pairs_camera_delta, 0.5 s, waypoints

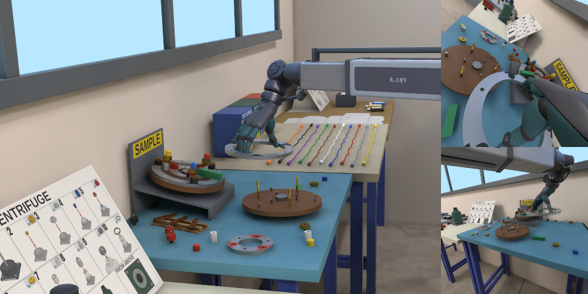R 125 7 1811, 8 95 30, -73 26 -63, 93, tips 11 -10 120, 21 125 104, 4 128 107, -11 124 106, -31 120 82. Base. Camera 1369, -4 -98 -21

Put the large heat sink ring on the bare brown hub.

position x=+25 y=+26 z=-98 rotation rx=-1.7 ry=-11.4 rz=-3.8 thumb thumb_x=+13 thumb_y=-46 thumb_z=-41 index index_x=+8 index_y=+13 index_z=-11 middle middle_x=+2 middle_y=+6 middle_z=-3 ring ring_x=-15 ring_y=+25 ring_z=-28 little little_x=+0 little_y=+0 little_z=+0
